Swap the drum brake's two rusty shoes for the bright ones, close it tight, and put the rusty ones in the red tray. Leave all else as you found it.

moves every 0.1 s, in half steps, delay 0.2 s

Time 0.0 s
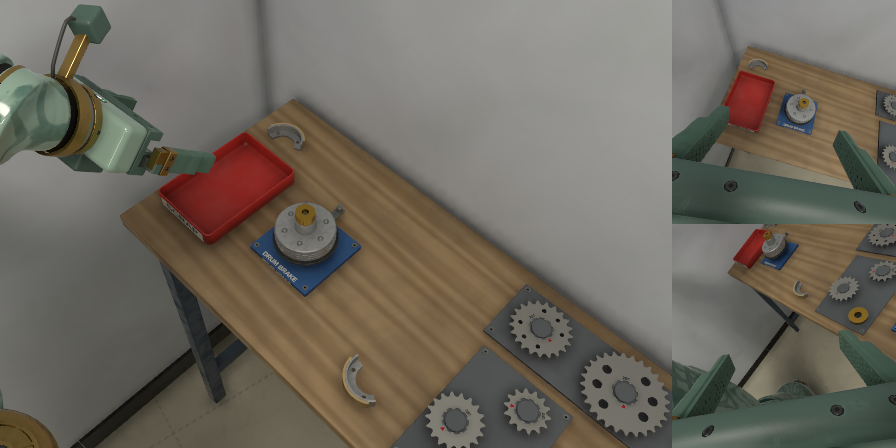C555 R523656261472562573595529512110e565673176 L455634369541572556579504438110e374638341

hold
L500498500 B500498506
B499495519
R499498498 B498492532
B498491533
B499494521
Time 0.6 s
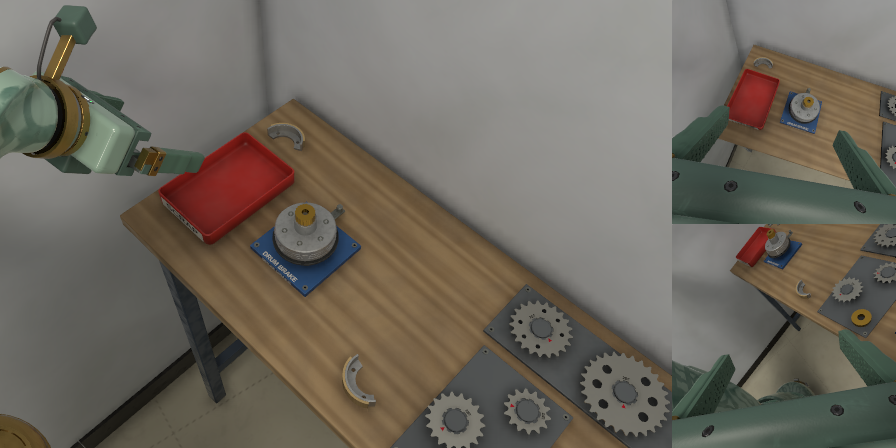C555 R521656264468562572594529517110e568673182 L447634369538572558582504443110e368637336

hold
hold
hold
hold
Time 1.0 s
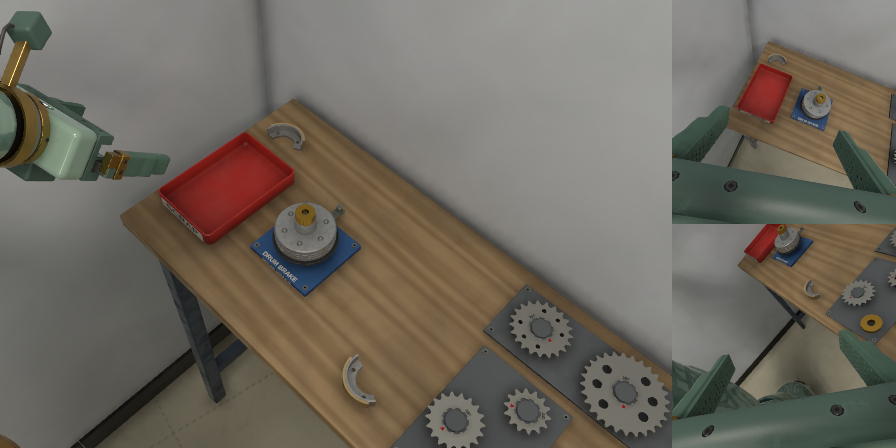C555 R520656266466562570594529520110e570672185 L442634368535572560584504446110e364638332

hold
L499500498
hold
hold
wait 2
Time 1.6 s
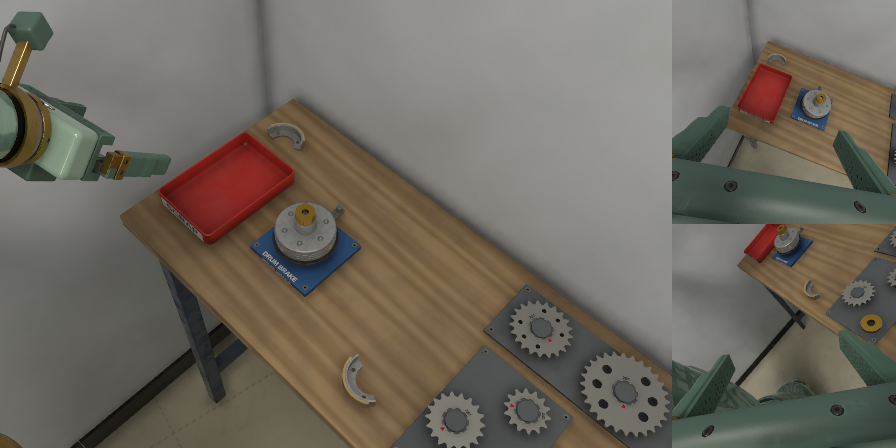C555 R520656265466562570594529520110e569672185 L442634367535572560584504446110e364638332

L504502498500504500500
L509504496498508501500
L515506494496514502500e503500503
L520510491496518502500e500500500
L527512486496524502500e504504505
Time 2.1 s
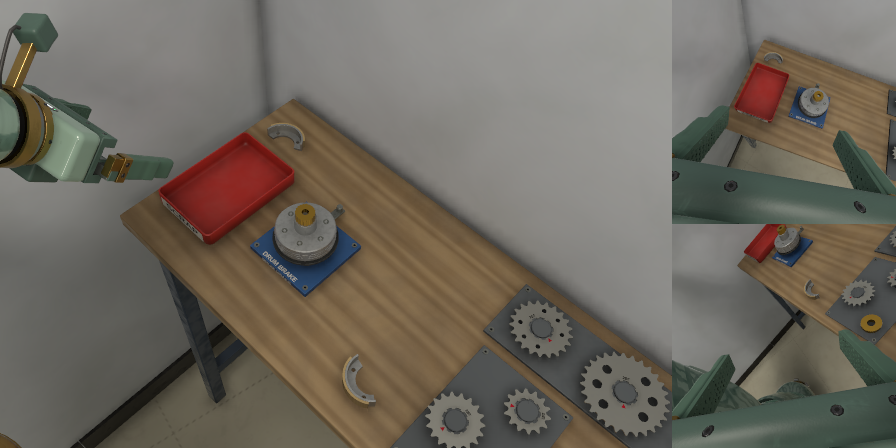C555 R520656266466562570594529520110e569672185 L445636367539573555579504439110e365638333

L532512484494530502500e506506508
L540514481494534501500e506506508
L544514475494538496500e506510508
L548512471492542492500e506510508
